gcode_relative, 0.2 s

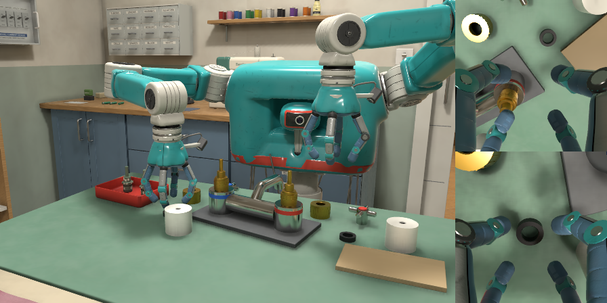R 516 -190 41, -1 0 -100, 97 25 0, 52, tips 0 -33 123, 33 0 123, 0 32 123, -32 0 123. L 495 145 160, 1 0 -100, 4 100 0, 52, tips 0 32 123, 32 0 123, 0 -32 123, -33 0 123. Base. Camera 1262 230 338, -91 -35 -23, -36 93 0

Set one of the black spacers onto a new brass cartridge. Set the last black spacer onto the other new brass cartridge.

T2 G91 G1 X2.8 Y25.0 Z-33.3 A0.0 B0.0 C0.0 S51.4
